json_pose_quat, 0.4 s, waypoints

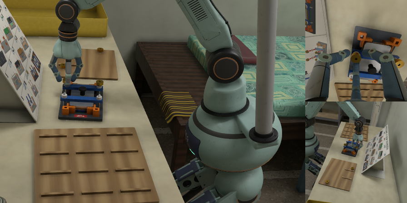R 462 -124 69, 0 0 -100, -88 48 0, 33, tips 0 -25 147, 21 12 146, -21 12 147. Base. Camera 607 1414 837, -25 -85 -47, -97 23 11
{"arm": {"position": [0.462, -0.124, 0.069], "rotation": [0.000, -0.508, 0.861, -0.003], "gripper": 0.033, "thumb": [0.000, -0.025, 0.147], "index": [0.021, 0.012, 0.146], "middle": [-0.021, 0.012, 0.147]}, "base": [0.000, 0.000, 0.000]}

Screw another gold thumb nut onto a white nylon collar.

{"arm": {"position": [0.462, -0.123, 0.069], "rotation": [0.000, -0.486, 0.874, -0.003], "gripper": 0.021, "thumb": [0.000, -0.017, 0.147], "index": [0.017, 0.010, 0.146], "middle": [-0.015, 0.009, 0.147]}}
